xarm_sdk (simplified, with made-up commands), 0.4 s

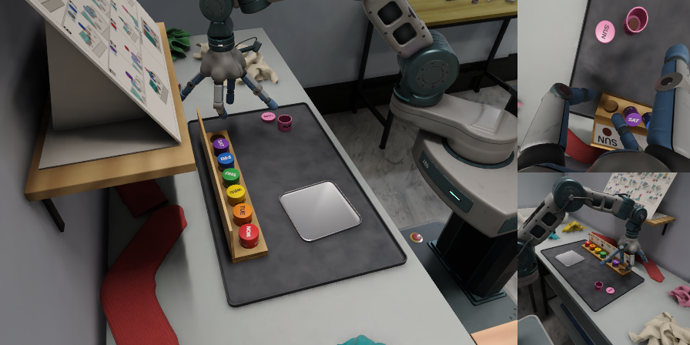R 594 -296 101, 0 0 -100, 46 89 0, 46, tips 0 -33 157, 122 0 140, 0 33 157, -121 0 141. Base. Camera 746 526 650, -20 -70 -69, -96 28 -1
arm.set_servo_cartesian([594.3, -296.3, 101.2, 179.9, -0.1, 152.6])
arm.set_gripper_position(246)
arm.move_thumb(0.0, -32.7, 157.1)
arm.move_index(121.6, 0.0, 140.4)
arm.move_middle(0.0, 32.7, 156.9)
arm.move_ring(-120.8, 0.0, 140.7)
base.move(0.0, 0.0, 0.0)

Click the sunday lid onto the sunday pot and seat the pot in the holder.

arm.set_servo_cartesian([502.9, -332.6, 94.0, 179.9, -0.1, 143.3])
arm.set_gripper_position(248)
arm.move_thumb(0.0, -32.5, 157.1)
arm.move_index(123.6, 0.0, 138.4)
arm.move_middle(0.0, 33.1, 157.8)
arm.move_ring(-123.7, 0.0, 138.5)
